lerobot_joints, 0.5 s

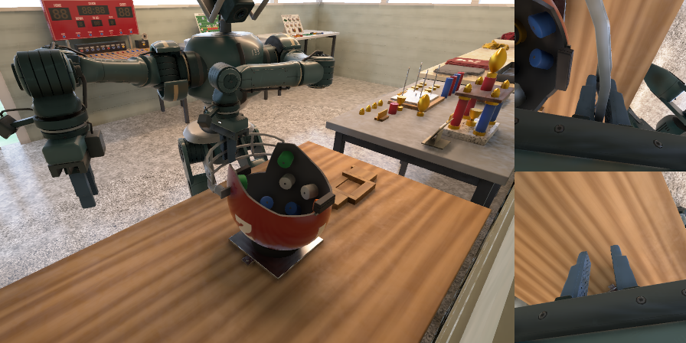R joints 114 60 -107 67 -81 99 -75, 505 -480 256, -1 -1 -100, -99 16 1, 28. L joints 94 -12 -87 76 -85 94 16, 369 -154 188, -3 1 -100, -95 -30 3, 12. Torso joints 321. Base. Camera 1019 -421 556, -75 41 -51, 48 88 0
{"right_j1.pos": 113.8, "right_j2.pos": 60.1, "right_j3.pos": -107.1, "right_j4.pos": 66.8, "right_j5.pos": -81.1, "right_j6.pos": 98.5, "right_j7.pos": -75.1, "right_grip.pos": 25, "left_j1.pos": 93.8, "left_j2.pos": -12.4, "left_j3.pos": -86.5, "left_j4.pos": 76.1, "left_j5.pos": -85.4, "left_j6.pos": 93.9, "left_j7.pos": 16.4, "left_grip.pos": 11, "t1.pos": 321.0, "forward.pos": 0.0, "left.pos": 0.0, "turn_left.pos": 0.0}

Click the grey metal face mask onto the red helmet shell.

{"right_j1.pos": 113.8, "right_j2.pos": 60.1, "right_j3.pos": -107.1, "right_j4.pos": 66.8, "right_j5.pos": -81.1, "right_j6.pos": 98.5, "right_j7.pos": -75.1, "right_grip.pos": 25, "left_j1.pos": 93.9, "left_j2.pos": -12.4, "left_j3.pos": -86.5, "left_j4.pos": 76.5, "left_j5.pos": -85.6, "left_j6.pos": 93.6, "left_j7.pos": 17.0, "left_grip.pos": 29, "t1.pos": 321.0, "forward.pos": -0.2, "left.pos": -0.1, "turn_left.pos": 0.0}
